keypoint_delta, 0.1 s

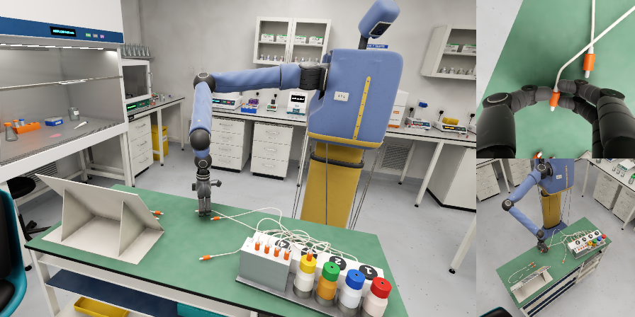R -121 703 1012, 1 100 -1, 27 -1 -96, 6, tips 0 -16 158, 15 12 159, -15 14 159. Base. Camera 718, 2 38 92, 100 -6 0

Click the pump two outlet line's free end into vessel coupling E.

R500481499502500495499501507t500515491i500488493m500487493 B500500500
